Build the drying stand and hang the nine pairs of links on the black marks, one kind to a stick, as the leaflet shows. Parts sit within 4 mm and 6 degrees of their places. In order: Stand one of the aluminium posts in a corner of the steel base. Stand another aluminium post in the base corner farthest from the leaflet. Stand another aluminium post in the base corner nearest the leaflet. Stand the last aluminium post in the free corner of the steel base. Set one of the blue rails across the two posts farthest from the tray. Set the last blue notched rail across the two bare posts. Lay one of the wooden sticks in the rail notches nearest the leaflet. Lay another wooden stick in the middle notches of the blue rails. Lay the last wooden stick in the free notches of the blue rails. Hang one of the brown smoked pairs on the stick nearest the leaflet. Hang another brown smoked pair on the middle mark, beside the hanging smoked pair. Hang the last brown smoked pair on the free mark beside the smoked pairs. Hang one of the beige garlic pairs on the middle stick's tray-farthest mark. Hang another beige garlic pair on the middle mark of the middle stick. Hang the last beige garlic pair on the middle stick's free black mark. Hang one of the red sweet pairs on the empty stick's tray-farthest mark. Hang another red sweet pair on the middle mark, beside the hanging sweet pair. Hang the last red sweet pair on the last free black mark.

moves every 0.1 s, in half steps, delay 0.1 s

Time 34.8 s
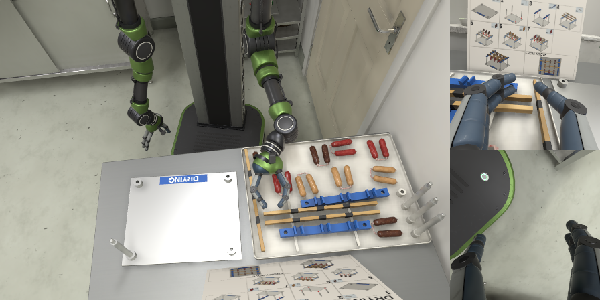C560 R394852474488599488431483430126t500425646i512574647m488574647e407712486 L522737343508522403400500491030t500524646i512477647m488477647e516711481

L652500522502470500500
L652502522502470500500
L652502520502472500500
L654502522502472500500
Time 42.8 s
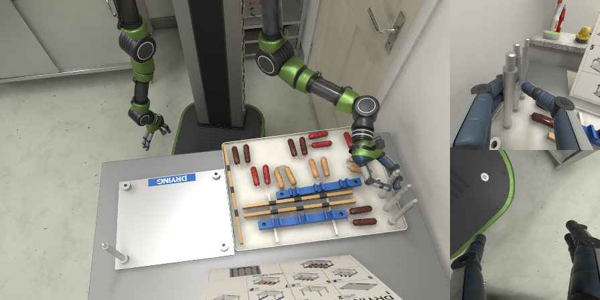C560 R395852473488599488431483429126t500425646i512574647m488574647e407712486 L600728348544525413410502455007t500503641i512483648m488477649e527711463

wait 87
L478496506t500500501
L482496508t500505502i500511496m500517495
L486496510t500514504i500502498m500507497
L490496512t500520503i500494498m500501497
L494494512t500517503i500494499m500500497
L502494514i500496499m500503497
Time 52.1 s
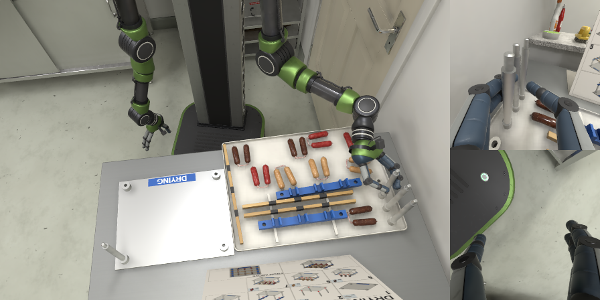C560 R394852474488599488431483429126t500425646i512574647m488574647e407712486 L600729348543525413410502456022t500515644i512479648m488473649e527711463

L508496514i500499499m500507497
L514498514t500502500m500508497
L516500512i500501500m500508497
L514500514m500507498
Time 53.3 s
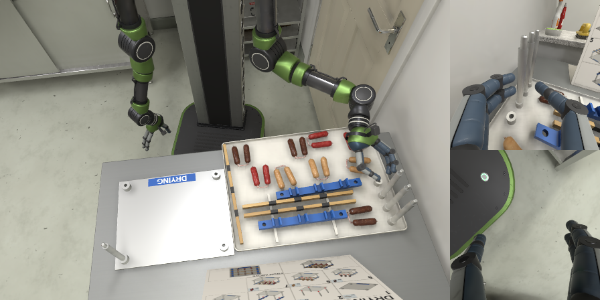C560 R394852474488599488431483429126t500425646i512574647m488574647e408712486 L600732362542525413410501457032t500525645i512476647m488478646e523712468

L496546524500512504500
L496536518
L498522512500506500500
hold
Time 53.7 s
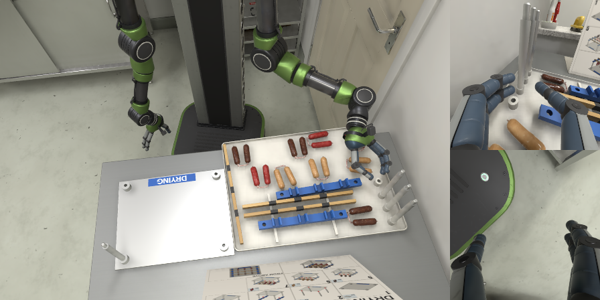C560 R394852474488599488431483429126t500425646i512574647m488574647e408712486 L600741366536526410407500463032t500525645i512476647m488476647e524712467

hold
hold
hold
hold
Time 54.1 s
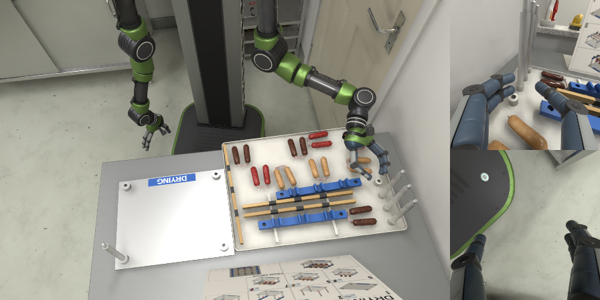C560 R394852474488599488431483429126t500425646i512574647m488574647e408712486 L599742366535526410407500464032t500525645i512476647m488476647e524712467

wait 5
L500500502
hold
hold
L500498500
hold
hold
L500498502
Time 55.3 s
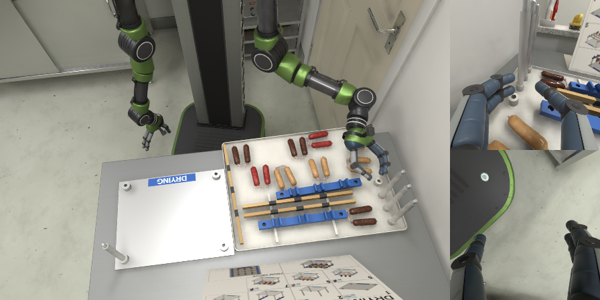C560 R394852474488599488431483429126t500425646i512574647m488574647e408712486 L600742366535526410407500464032t500525645i512476647m488476647e524712467

L506502496
L516506484
L524510470
L528512460
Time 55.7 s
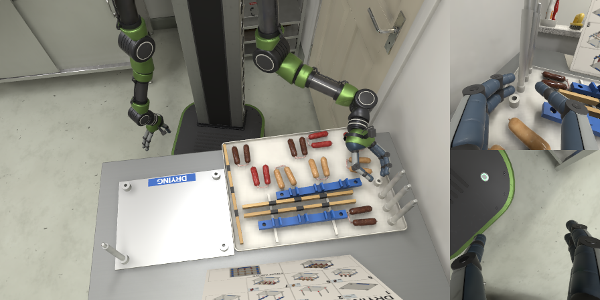C560 R394852474488599488431483429126t500425646i512574647m488574647e408712486 L601743365535526410407500464032t500525645i512476647m488476647e526712466

L526510458
L520504462
L514500472500498500500
L508498478
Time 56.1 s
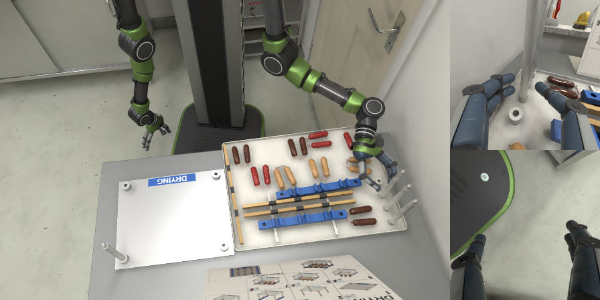C560 R394852474488599488431483429126t500425646i512574647m488574647e408712486 L605745357535526410407500464032t500525645i512476647m488476647e532711461

L504498486
hold
hold
L500498502
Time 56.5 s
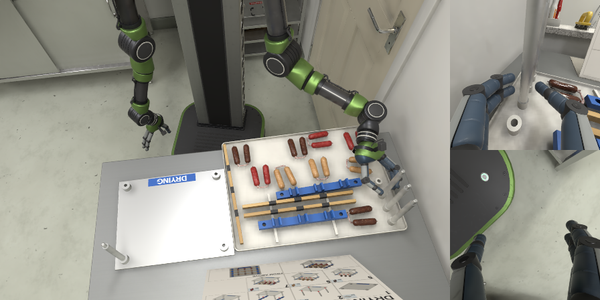C560 R394852474488599488431483429126t500425646i512574647m488574647e408712486 L606745355535526410407500463032t500525645i512476647m488476647e534710460

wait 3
Lt500496500i500504500m500505500
Lt500495500i500505500
Lt500495500i500505500m500506500
Lt500495500i500505500m500506500
Lt500495500i500505500m500505500
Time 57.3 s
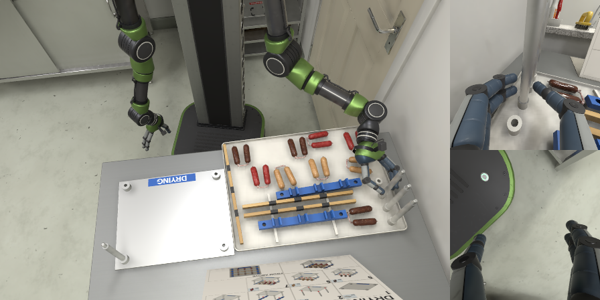C560 R394852474488599488431483429126t500425646i512574647m488574647e408712486 L606745355535526410407500463024t500521645i512480647m488481647e534710460

Lt500495500i500505500m500506500
Lt500495500i500505500m500506500
Lt500499500i500505500m500503500
Li500505500m500501499
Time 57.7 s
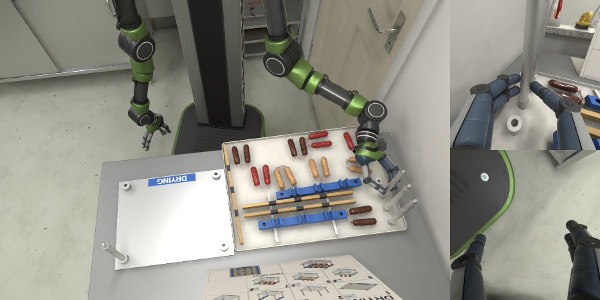C560 R394852474488599488431483429126t500425646i512574647m488574647e408712486 L606745355535526410407500463014t500516646i512485647m488486647e534710460

Lt500496498i500502499m500504498
Lt500490497i500504498m500508497
Lt500486494i500507496m500511496
Lt500486494i500509496m500512495
